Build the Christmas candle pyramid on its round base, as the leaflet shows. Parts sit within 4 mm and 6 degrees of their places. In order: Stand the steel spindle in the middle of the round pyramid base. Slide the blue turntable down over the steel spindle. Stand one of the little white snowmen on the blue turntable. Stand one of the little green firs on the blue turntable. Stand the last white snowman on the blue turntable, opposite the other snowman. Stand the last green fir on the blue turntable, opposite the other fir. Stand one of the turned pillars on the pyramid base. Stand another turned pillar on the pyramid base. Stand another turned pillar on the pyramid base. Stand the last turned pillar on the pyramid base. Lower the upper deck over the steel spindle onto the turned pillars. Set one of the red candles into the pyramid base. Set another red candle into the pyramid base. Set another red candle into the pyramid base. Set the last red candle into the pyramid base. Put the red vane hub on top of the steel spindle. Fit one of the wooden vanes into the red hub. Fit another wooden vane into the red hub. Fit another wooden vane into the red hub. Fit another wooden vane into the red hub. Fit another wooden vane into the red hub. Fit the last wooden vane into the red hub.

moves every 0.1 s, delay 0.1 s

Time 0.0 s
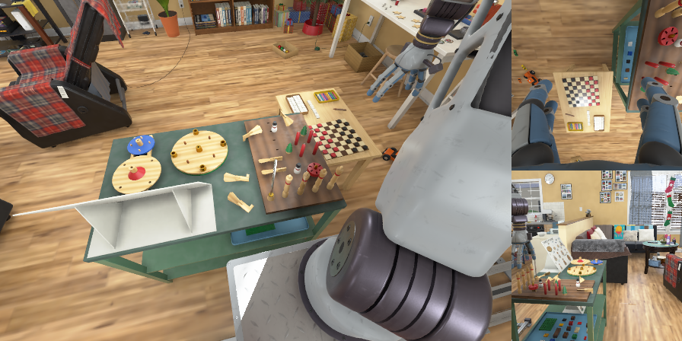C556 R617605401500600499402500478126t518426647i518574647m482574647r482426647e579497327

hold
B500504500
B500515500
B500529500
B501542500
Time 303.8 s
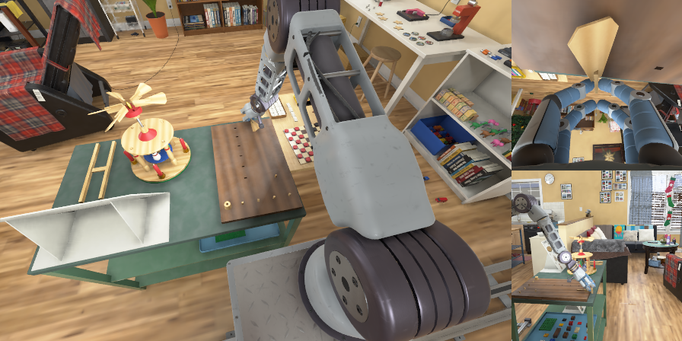C556 R493665444475579556409500459003t518490645i518509645m482507645r482492645e521537358

Rm500496501r500503501
Rt500503499i500497499m500497499r500503499
Rt500510497i500489496m500491495r500510495
Rt500501500i500500501m500498499r500503499
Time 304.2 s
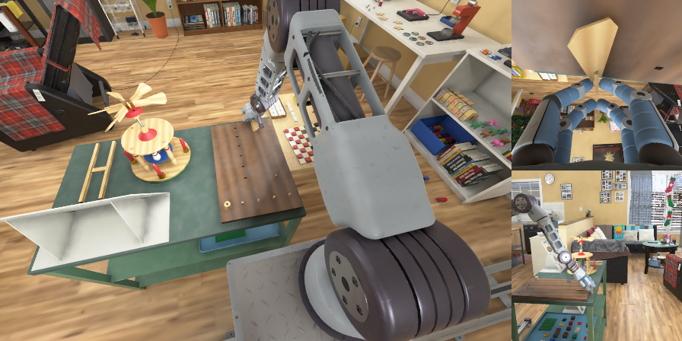C556 R493665444475579556409500459006t518489646i518511646m482506647r482492647e521537358

Rt500500499i500499500m500496499r500504499
Rt500505497i500491496m500488495r500511495
Rt500511495i500483492m500481491r500519491
Rt500512495i500483491m500480489r500520489
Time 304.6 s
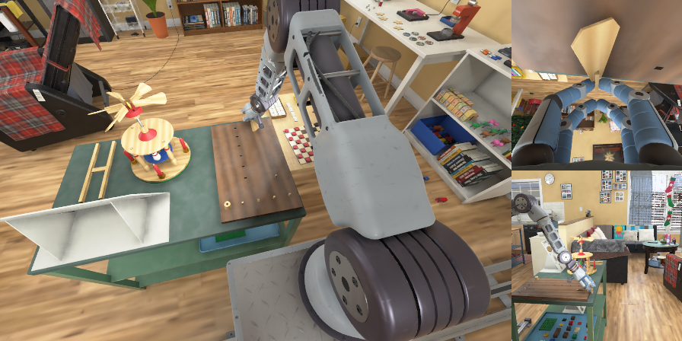C556 R493665444475579556409500459003t518491646i518510646m482506647r482493647e521537358

hold
hold
R499499500
R499497500
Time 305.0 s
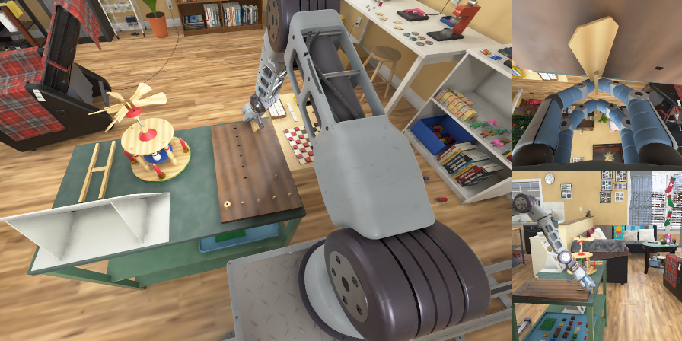C556 R493665444475579556409500459000t518492645i518508645m482504646r482494646e521537358

R500493500
R501488500
R500482500500499499500
R499478499501498498500
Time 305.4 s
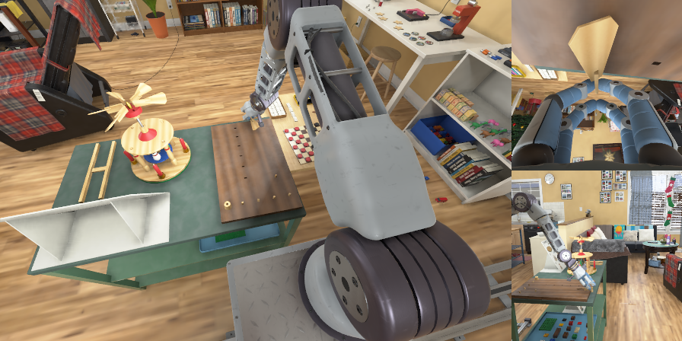C556 R493662444475579556409500459000t518492645i518508645m482504646r482494646e521534357

R497475498502493496500
R496472497504486492500
R493470495507478488500
R491470493509472484500
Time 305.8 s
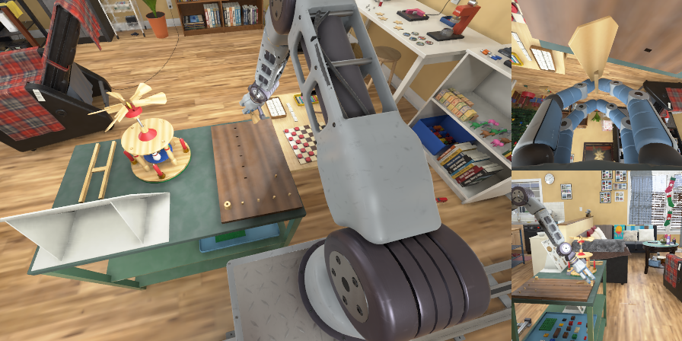C556 R492651443474578556414508449000t518492645i518508645m482504646r482494646e522526354

R490470493510468482500
R489470492511467481500
R489470492512466481500
R488470492513466481500
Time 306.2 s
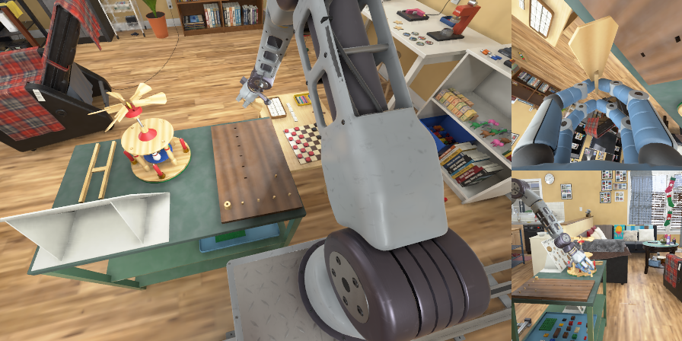C556 R487638440468578555451536421000t518492645i518508645m482504646r482494646e522516348

R489471492513466481500
R488470492513466481500
R489470492513466481500
R489470491514467482500
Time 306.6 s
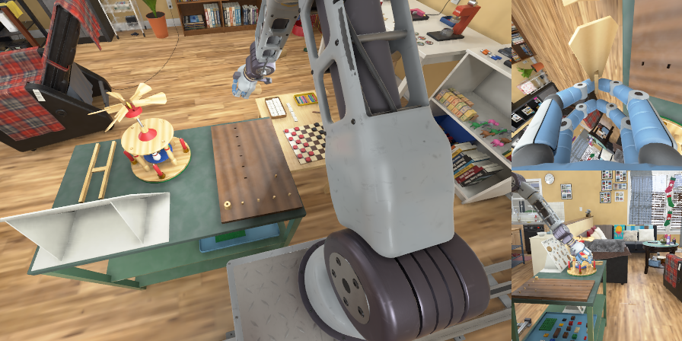C556 R483627437463577552501557418000t518492645i518508645m482504646r482494646e522507342

R489471492514467482500
R488470492514466482500
R489470493515466482500
R489470492516467482500
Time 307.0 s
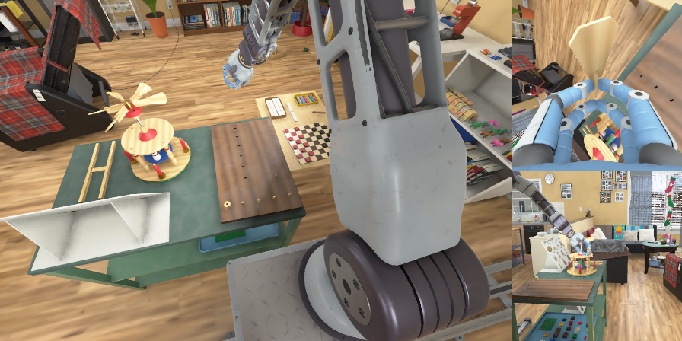C556 R478614433459577549555564446000t518492645i518508645m482504646r482494646e522499336

R488470492516467483500
R488470492515467483500
R488472492516467483500
R487474491517467483500
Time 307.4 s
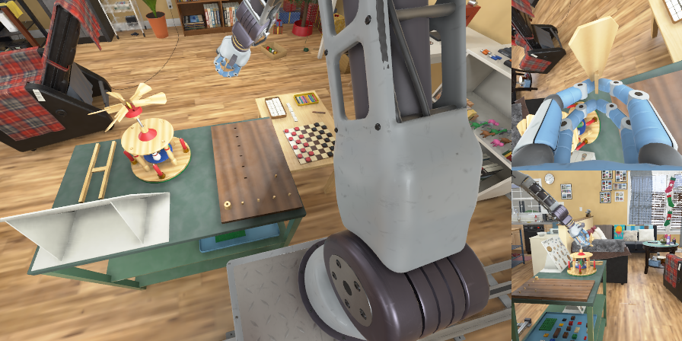C556 R473600430455577546586551497000t518492645i518508645m482504646r482494646e522493329

R485477490517467483500
R483480488517467484500
R481483487517467484500
R481485486517467484500
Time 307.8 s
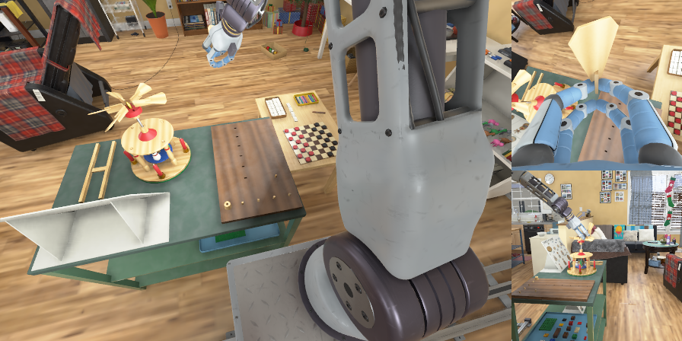C556 R465588425453578542580518557000t518492645i518508645m482504646r482494646e521488323

R478489485517467484500
R477492484518467484500
R475496483518467484500
R474499482518467484500
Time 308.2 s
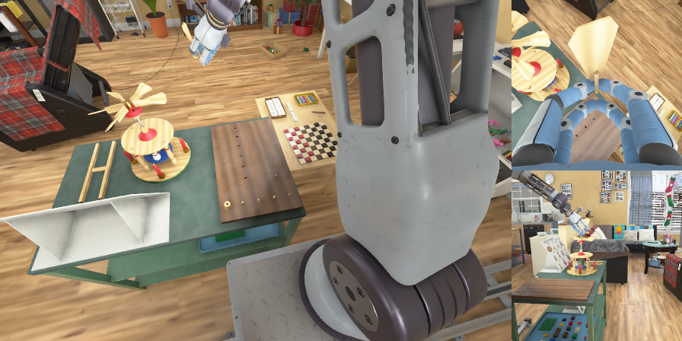C556 R456583418452579539542482589000t518492645i518508645m482504646r482494646e518486319

R473500481519466485500
R473500481519467485500
R473500481519467485500
R472500481519467485500
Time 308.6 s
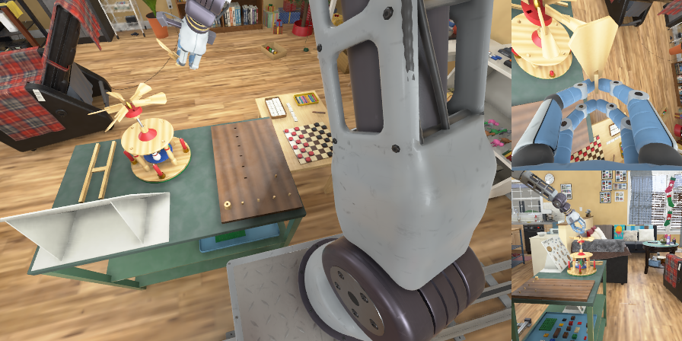C556 R444583410452579537488452587000t518492645i518508645m482504646r482494646e514485315

R473500481519467485500
R473501481519467485500
R473502481519467485500
R473504481519468485500
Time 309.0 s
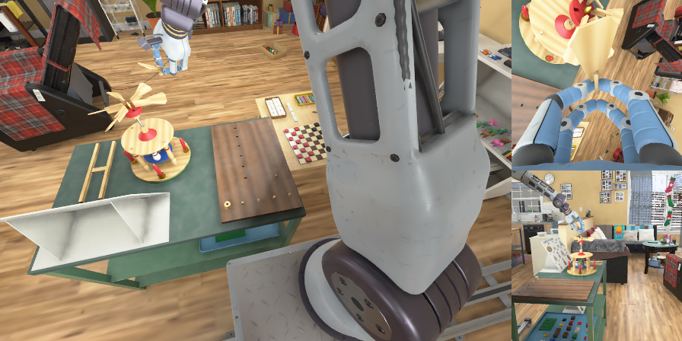C556 R432583401452580535439440552000t518492645i518508645m482504646r482494646e509485312

R473506481520468485500
R473507481520467485500
R473507481520467485500
R473506481520468485500
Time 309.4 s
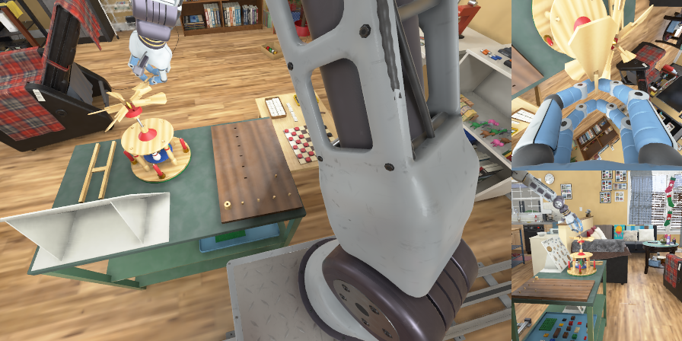C556 R421585393452580535413450496000t518492645i518508645m482504646r482494646e503486309

R473507481520468485500
R474508482519469486500
R478510484517473488500
R482512487514478490500
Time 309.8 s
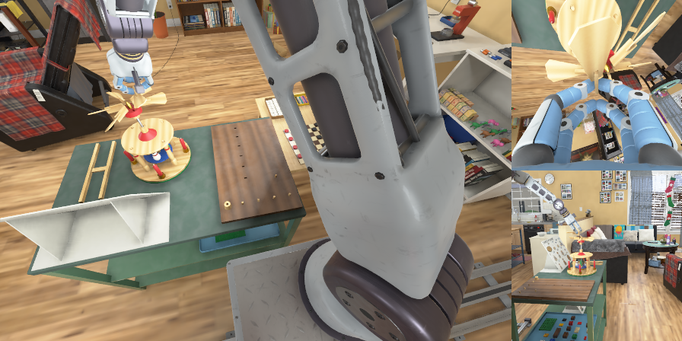C556 R409589385453580536420479443000t518492645i518508645m482504646r482494646e496488306

R488513491509486494500
R494512495505493497500
R498509498502497499500
R499506500
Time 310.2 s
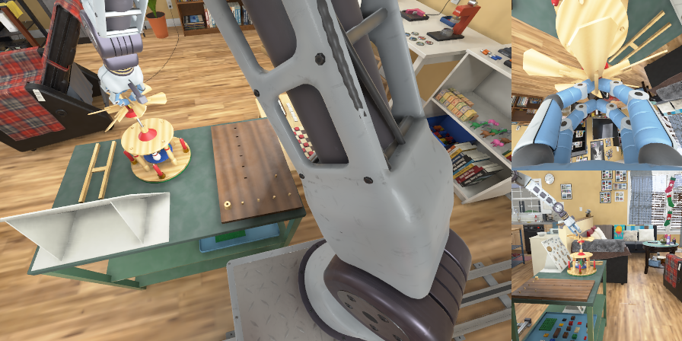C556 R403594381452579538435497424000t518492645i518508645m482504646r482494646e492490306

hold
hold
hold
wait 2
R499502500499501498500
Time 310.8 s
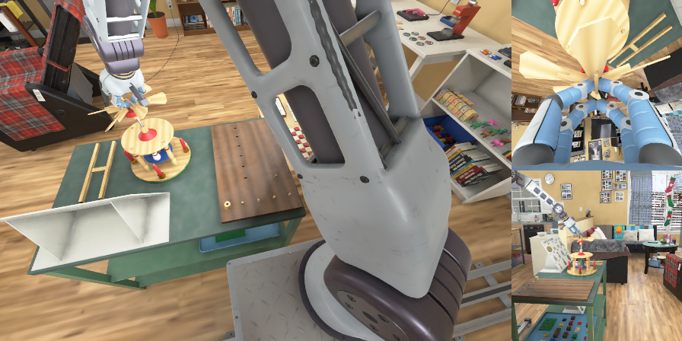C556 R403595381452579537435497424000t518492645i518508645m482504646r482494646e491491306

R497504501499501496500
R496506502499501495500
R497507502499501496500
R499508501
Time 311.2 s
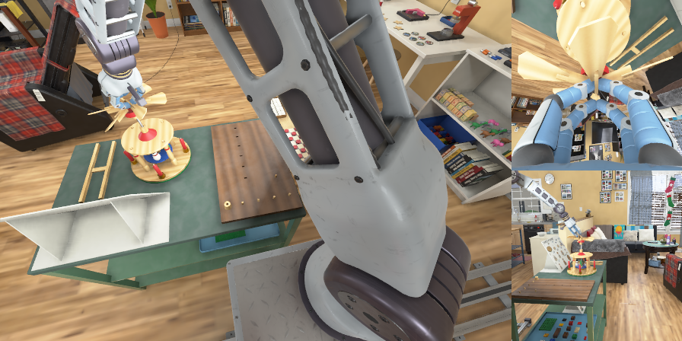C556 R402597381457582537434499425000t518492645i518508645m482504646r482494646e489492307

R500506500500501499500
hold
hold
hold
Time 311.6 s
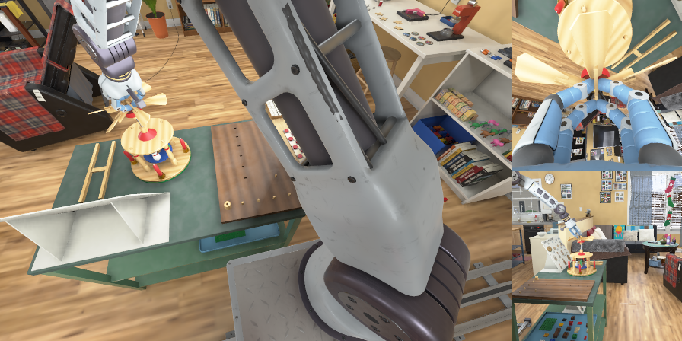C556 R402599381459583537433500425000t518492645i518508645m482504646r482494646e488494307

hold
hold
R500497500
R500494500
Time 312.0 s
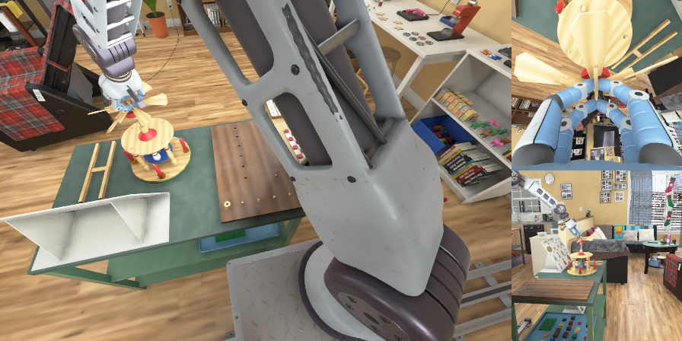C556 R402599381459583537433500425000t518492645i518508645m482504646r482494646e488494307

R500495500
hold
hold
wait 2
R500500500499500499500
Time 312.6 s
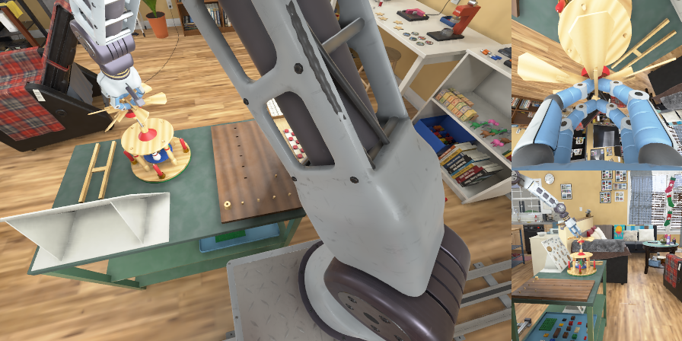C556 R402598381459583537433500425000t518492645i518508645m482504646r482494646e488493307

R500500500498500498500
R500500501497500496500
R499499501496501495500
R499500501495501494500
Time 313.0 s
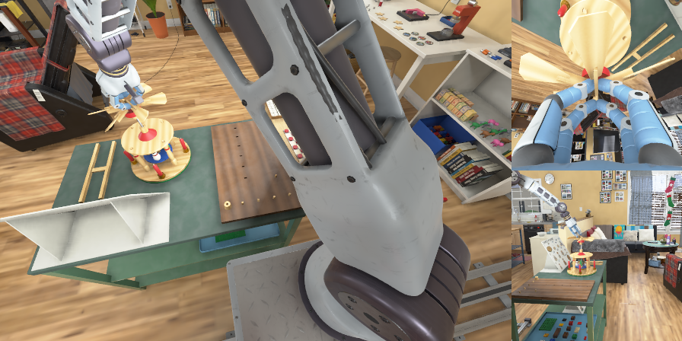C556 R402598381463586534433501425000t518492645i518508645m482504646r482494646e488494308

R499502500495501494500
R500504500496500495500
R500505500
R500505500499500499500
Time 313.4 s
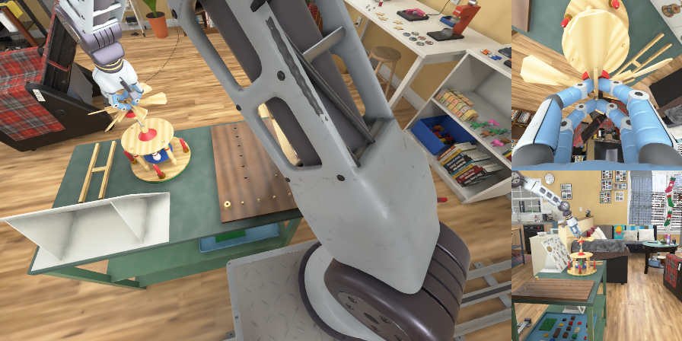C556 R402599381470591529433501426000t518492645i518508645m482504646r482494646e485497309

R500504500
hold
hold
hold
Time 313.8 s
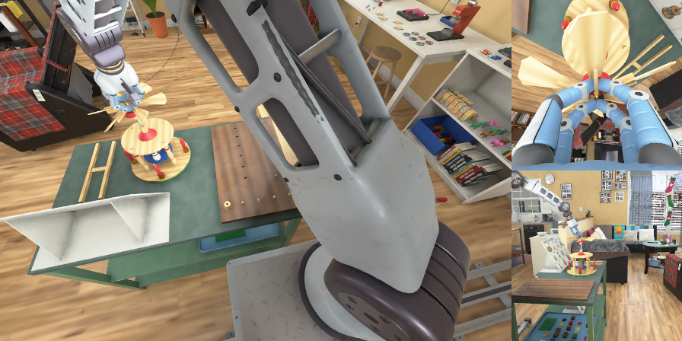C556 R402600381470591528433501426000t518492646i518508645m482504646r482494646e485498310

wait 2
R500503500
R500505500
R500505500500499500500
R501503500500498500500
hold
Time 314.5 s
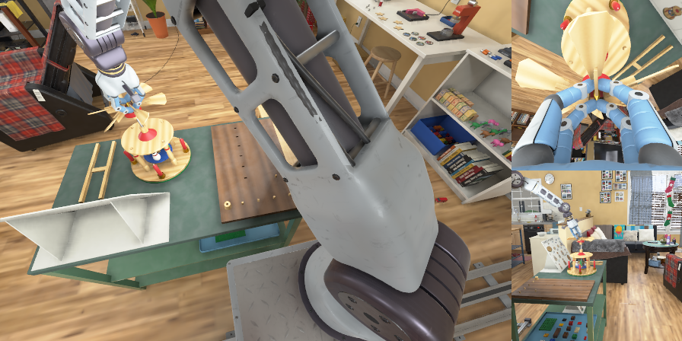C556 R402601381470591528433501426000t518492646i518508645m482504646r482494646e484498310

Rt500508496i500488494m500485492r500515492
Rt500503499i500496499m500496499r500504499
Rt500499500i500501500m500501501r500499501
Rm500501500r500499500
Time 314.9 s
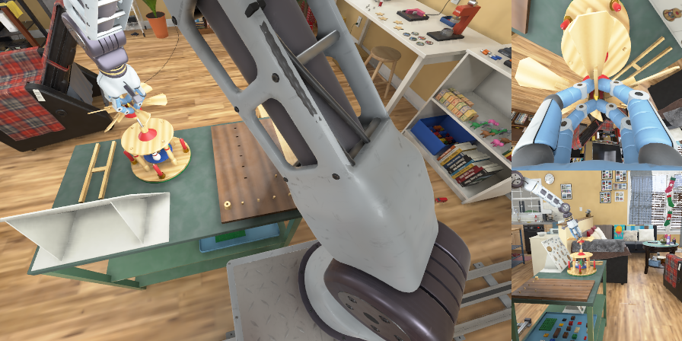C556 R402602381470591528434501425000t518492646i518508645m482504646r482494646e484498310

Rm500501499r500499499
Rt500499500i500501500
Rt500497500i500503500m500502500r500498500
Rt500496500i500504500m500503500r500497500
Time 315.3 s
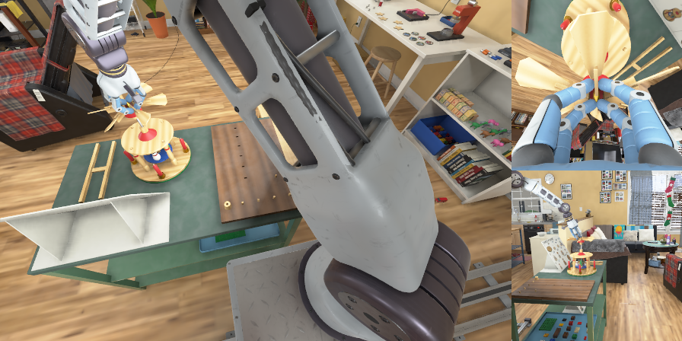C556 R402602381470591528434501425004t518490646i518510645m482507646r482492646e484498310

Ri500503500m500504500r500496500
Rt500499500m500506500r500496500
Ri500501501
Rr500498500
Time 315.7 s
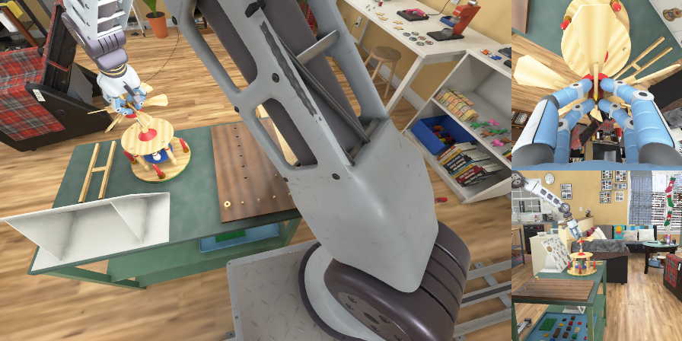C556 R402602381470591528434501425011t518486646i518513645m482511646r482488646e484498310

Rt500499501m500502500
hold
hold
hold
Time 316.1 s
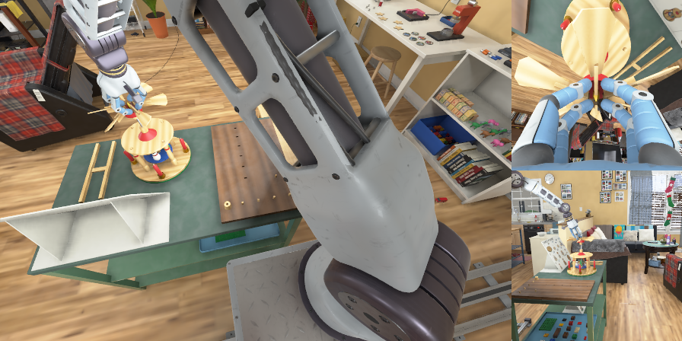C556 R402602381470591528434501425012t518486647i518514646m482514646r482486646e484498310

hold
hold
hold
hold
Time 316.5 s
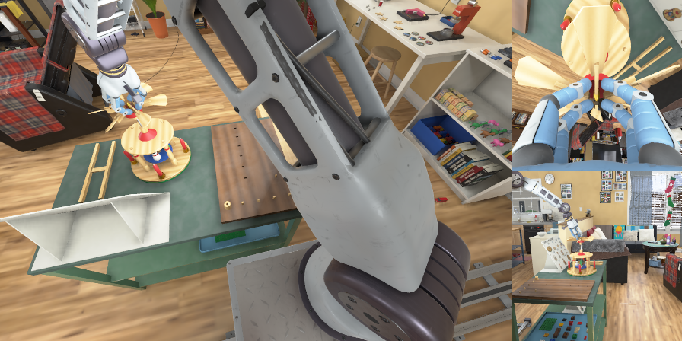C556 R402602381470591528434501425013t518485647i518514646m482514646r482486646e484498310

hold
hold
hold
hold
R500498500
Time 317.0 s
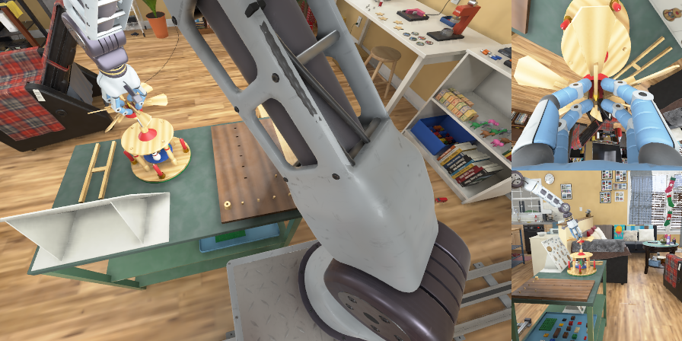C556 R402602381470591528434501425013t518485647i518514646m482514646r482486646e484498310

R500494500t500499500i500502500m500502500r500498500
R500486500t500495500i500505500m500505500r500494500
R501479499t500492500i500509500m500508500r500491500
R505473496t500490500i500511500m500510500r500489500
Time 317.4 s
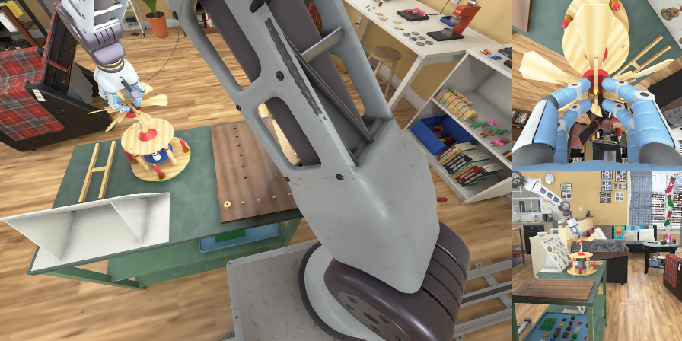C556 R402597381469591528434501425018t518482647i518517646m482517646r482483646e485497310

R509469494t500489500i500512500m500512500r500489500
R514467491t500489500i500511500m500512500r500489500
R517468488m500508500
R516470488
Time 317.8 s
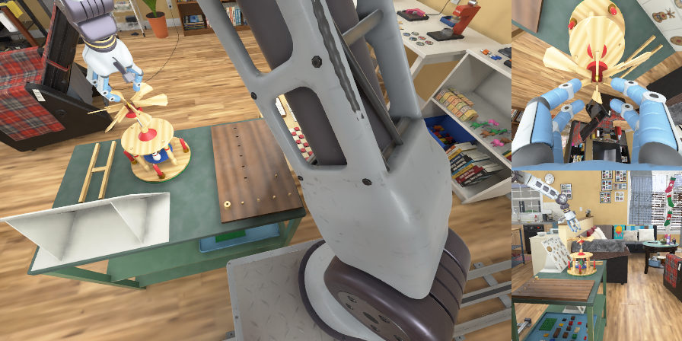C556 R406586379469591528434501425042t518470647i518529646m482529647r482472646e491490305

R514476490
R509485494
R505491497
R502497498
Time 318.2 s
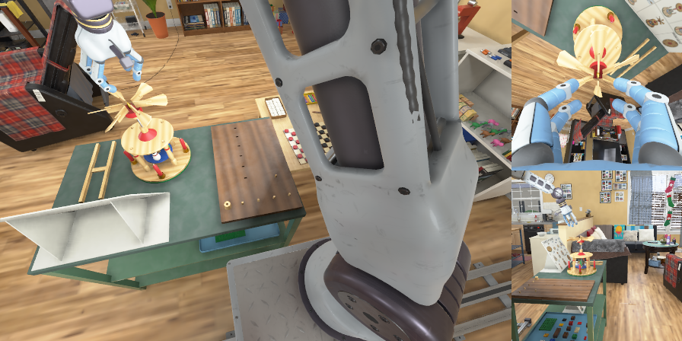C556 R412575375469591528434501425050t518467647i518533646m482533647r482467646e498483300

hold
hold
hold
hold
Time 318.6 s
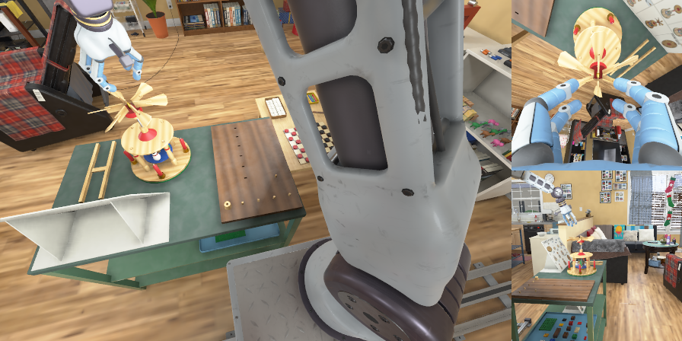C556 R413574374470591528434501425050t518467647i518533646m482533647r482467646e498483299

hold
hold
hold
hold
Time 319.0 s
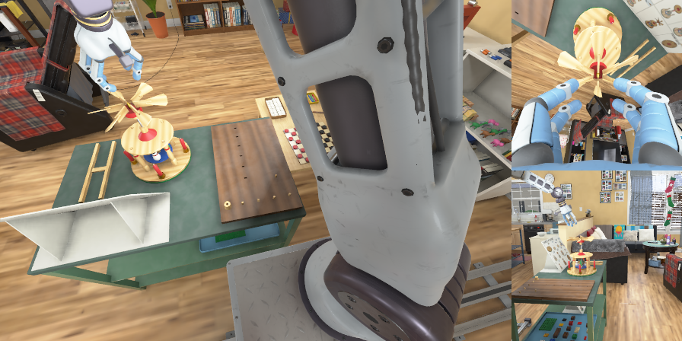C556 R413574374470591528434501425050t518467647i518533646m482533647r482467646e498483299

hold
hold
hold
hold
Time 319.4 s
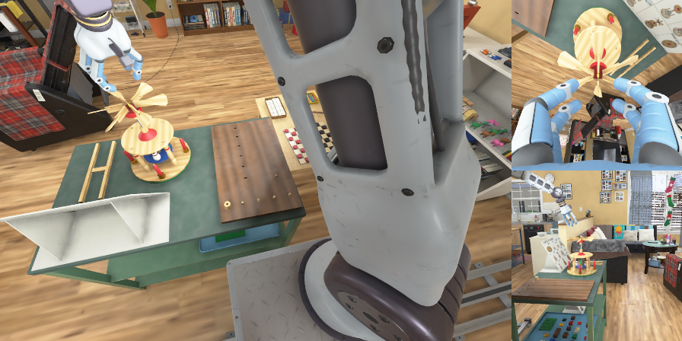C556 R413574374470591528434501425050t518467647i518533646m482533647r482467646e498483299

done
